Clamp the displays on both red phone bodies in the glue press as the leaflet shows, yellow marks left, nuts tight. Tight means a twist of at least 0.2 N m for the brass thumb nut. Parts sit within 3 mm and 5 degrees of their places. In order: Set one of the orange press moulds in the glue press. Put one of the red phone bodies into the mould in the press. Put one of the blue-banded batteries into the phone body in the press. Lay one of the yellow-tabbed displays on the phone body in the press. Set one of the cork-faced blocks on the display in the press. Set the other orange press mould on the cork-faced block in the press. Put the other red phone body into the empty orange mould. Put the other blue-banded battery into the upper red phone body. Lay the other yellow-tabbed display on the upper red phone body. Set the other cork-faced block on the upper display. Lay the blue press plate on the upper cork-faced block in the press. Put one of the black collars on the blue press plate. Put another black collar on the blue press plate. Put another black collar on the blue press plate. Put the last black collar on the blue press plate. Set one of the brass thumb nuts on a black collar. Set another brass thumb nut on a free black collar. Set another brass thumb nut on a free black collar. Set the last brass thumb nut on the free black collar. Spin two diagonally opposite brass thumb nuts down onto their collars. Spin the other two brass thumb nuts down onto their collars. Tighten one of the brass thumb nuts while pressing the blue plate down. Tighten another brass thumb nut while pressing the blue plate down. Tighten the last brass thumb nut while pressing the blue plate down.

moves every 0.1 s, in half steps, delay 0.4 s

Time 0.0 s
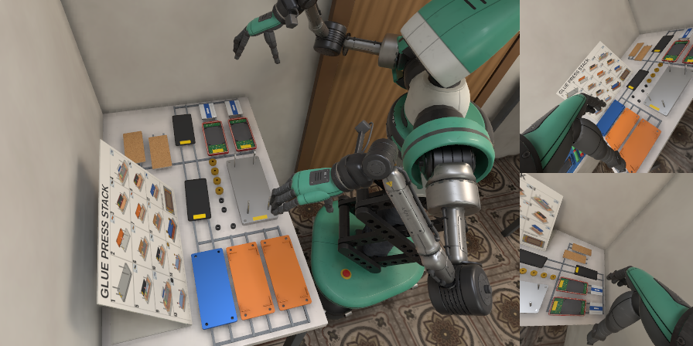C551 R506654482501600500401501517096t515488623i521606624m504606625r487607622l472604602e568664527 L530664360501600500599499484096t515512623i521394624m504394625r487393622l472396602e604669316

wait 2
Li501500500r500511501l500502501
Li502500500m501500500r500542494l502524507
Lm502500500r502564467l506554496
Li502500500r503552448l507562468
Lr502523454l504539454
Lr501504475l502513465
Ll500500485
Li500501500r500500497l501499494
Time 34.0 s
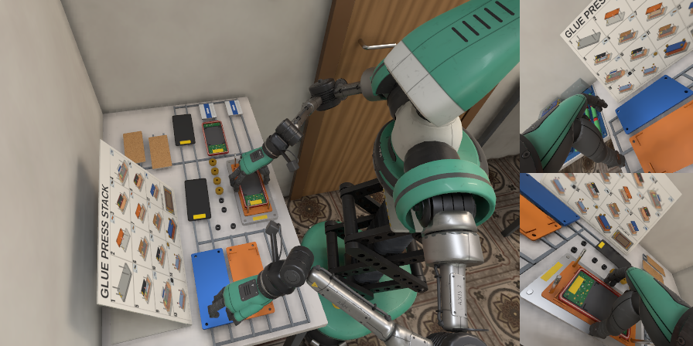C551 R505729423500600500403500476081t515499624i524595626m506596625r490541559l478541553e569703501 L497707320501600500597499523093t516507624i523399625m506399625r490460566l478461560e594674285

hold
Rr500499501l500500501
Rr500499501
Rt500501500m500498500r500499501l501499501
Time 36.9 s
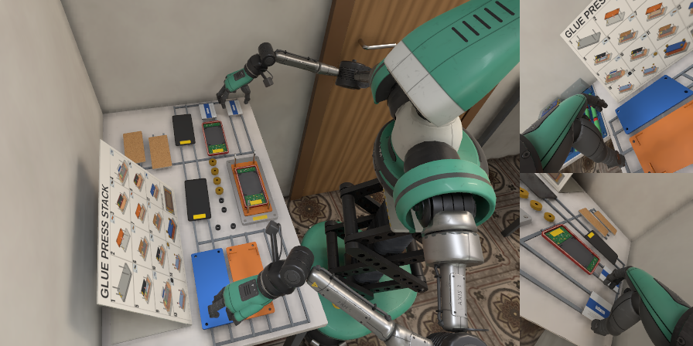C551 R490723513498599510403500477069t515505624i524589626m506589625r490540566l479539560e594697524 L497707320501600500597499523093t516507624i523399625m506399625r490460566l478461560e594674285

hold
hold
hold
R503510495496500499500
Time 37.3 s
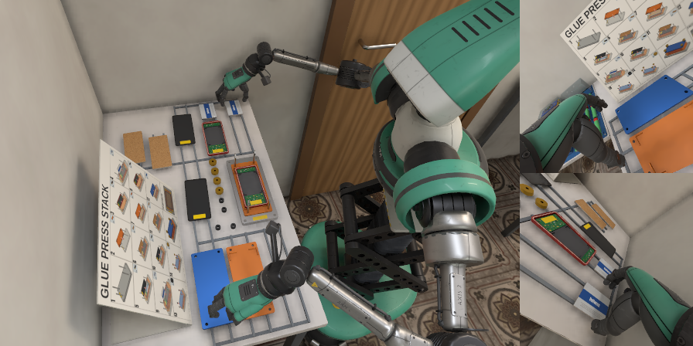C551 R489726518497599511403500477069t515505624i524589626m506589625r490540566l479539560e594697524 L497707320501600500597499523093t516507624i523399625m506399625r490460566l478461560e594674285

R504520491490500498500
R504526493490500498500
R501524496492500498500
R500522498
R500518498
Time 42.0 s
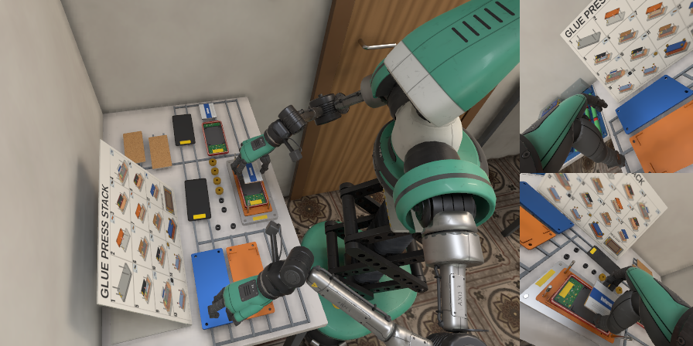C551 R505716424499600505403500477052t515514624i524581625m506581625r490542556l478542551e569709490 L497707320501600500597499523093t516507624i523399625m506399625r490460566l478461560e594674285

R500500500
hold
hold
R500500500504500501500
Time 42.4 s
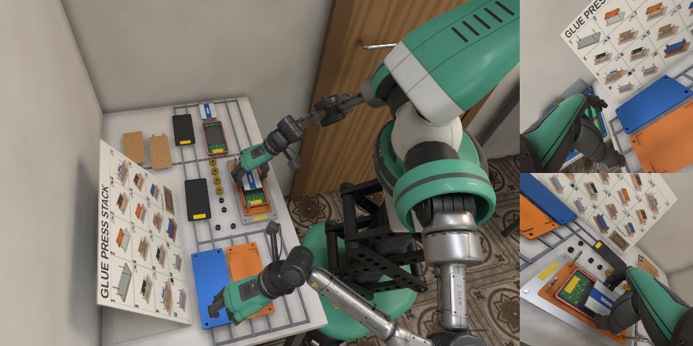C551 R505726424499600505403500477052t515514624i524581625m506581625r490542556l478542551e573712492 L497707320501600500597499523093t516507624i523399625m506399625r490460566l478461560e594674285

R500502498
R500504498504500501500
R500506498
hold
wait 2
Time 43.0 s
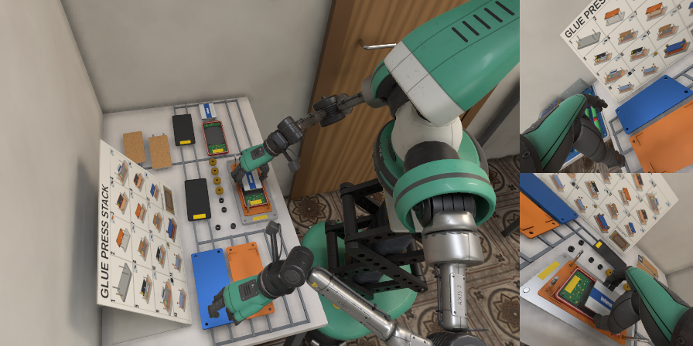C551 R505726424499600507403500477052t515514624i524581625m506581625r490542556l478542551e573712492 L497707320501600500597499523093t516507624i523399625m506399625r490460566l478461560e594674285

Rt501506500i500498500m500497500
Rt501500500i500499500m500499500
Rt500499500i500501500m500501500
Rt500499500i500502500m500502500
Rt499498500i500503500m500503500
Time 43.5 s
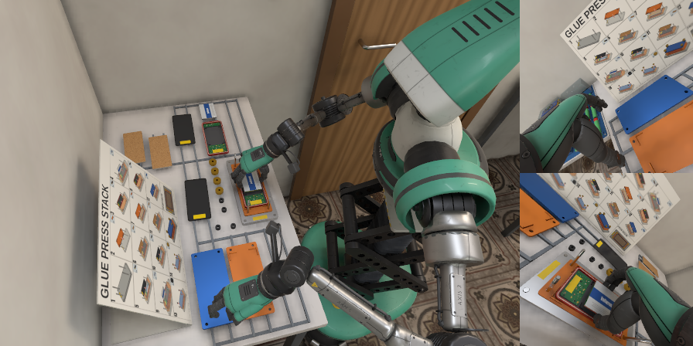C551 R505727424499600508403500477052t515514624i524581625m506581625r490542556l478542551e573712491 L497707320501600500597499523093t516507624i523399625m506399625r490460566l478461560e594674285

Rt500497500i500503500m500503500
Rt500496500i500501500m500501500r500500503l501498503
Rm500501500r500499504l501497504
Rt500499500r500498508l500498504
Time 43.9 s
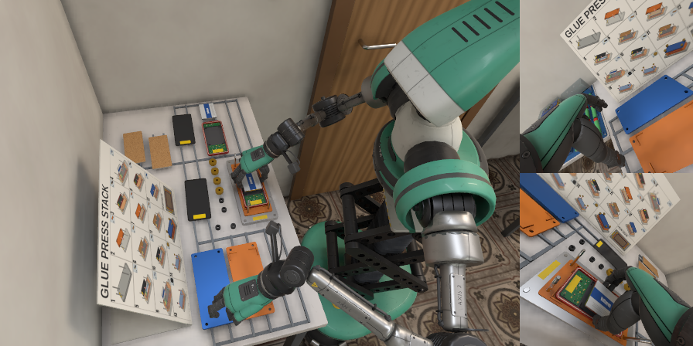C551 R505727424499600508403500477055t515512624i524583625m506582625r490542556l478542551e573712491 L497707320501600500597499523093t516507624i523399625m506399625r490460566l478461560e594674285

Rl501498503
Rl501498503
Rr500500502l501499503
Rr500500502
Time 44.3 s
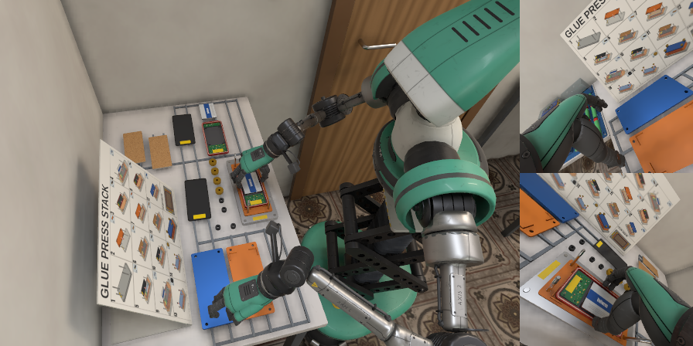C551 R505727424499600508403500477060t515510625i524585625m506585625r490542557l478541552e573712491 L497707320501600500597499523093t516507624i523399625m506399625r490460566l478461560e594674285

R502496502
R502492502l500501501
R500490500
Rl500501501
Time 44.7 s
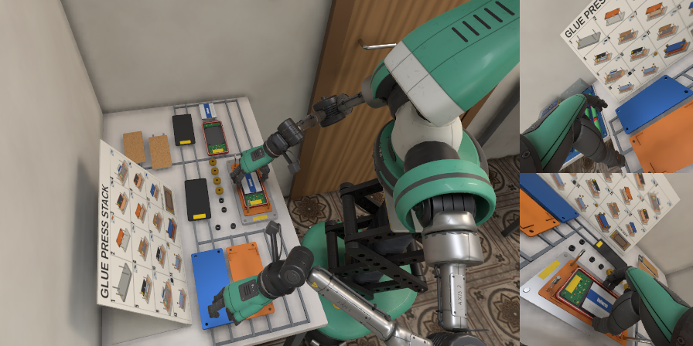C551 R505727424499600508403500477061t515509624i524584625m506585625r490540565l479538558e573712491 L497707320501600500597499523093t516507624i523399625m506399625r490460566l478461560e594674285

Rl500500501
hold
hold
R500498500500484500500t500505500i500495500m500495500
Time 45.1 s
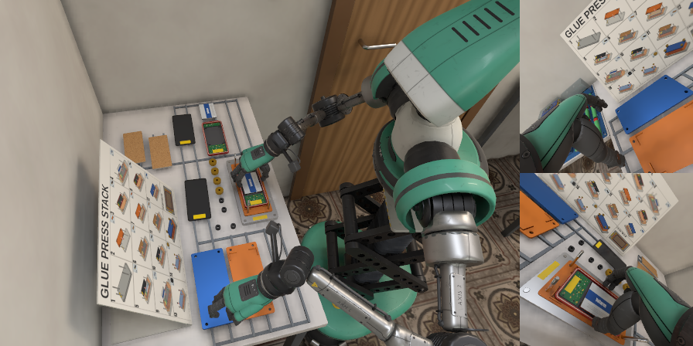C551 R505726424498600507403500477061t515509624i524584625m506585625r490540566l479539559e573712491 L497707320501600500597499523093t516507624i523399625m506399625r490460566l478461560e594674285

R500498498500464498500
R500498500499448496500i500495500m500495500
R500498498499438496500t500504500i500495500m500495500
R500498498499432496500t500504500
R500496498499430496500i500498500m500499500
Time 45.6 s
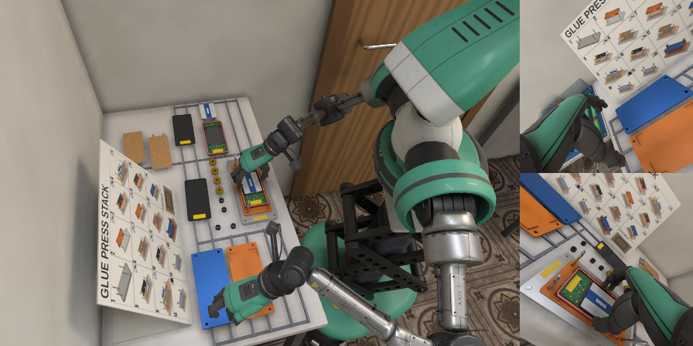C551 R505725424498600508405501469056t515511625i524582625m506583625r490540566l479539560e572711492 L497707320501600500597499523093t516507624i523399625m506399625r490460566l478461560e594674285

R500498498499430494500t500501500m500499500
R500496498499430494500t500502500i500498500m500498500
R500496498499432496500t500506499i500496500m500496500r500501498l500500498
R501496496499432496500t500501500i500500501m500500501r500501500l501500500
